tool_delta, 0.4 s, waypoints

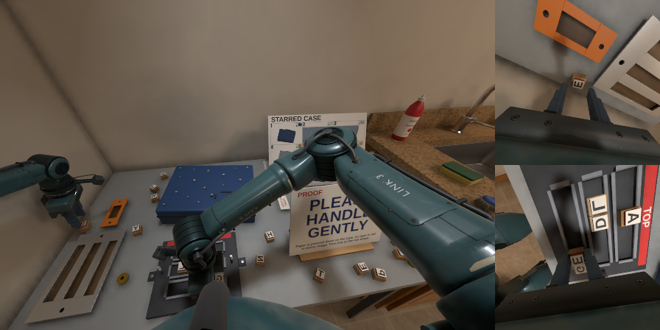R -99 508 165, 0 100 0, -15 0 99, 27. L -556 493 337, -17 98 -8, 42 0 -91, 38. Base. Camera 549, 0 62 78, 100 0 0

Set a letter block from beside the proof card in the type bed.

R499500509500501500474 L500501501 B500500500
